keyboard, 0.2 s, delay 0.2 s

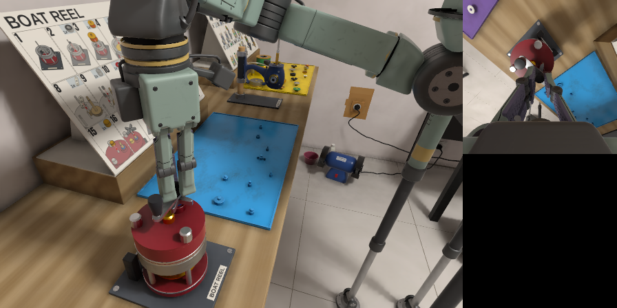R -73 223 278, 0 100 0, -50 0 87, 17. Camera 387, 1 55 84, 100 -1 0

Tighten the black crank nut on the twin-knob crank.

> e7 x17
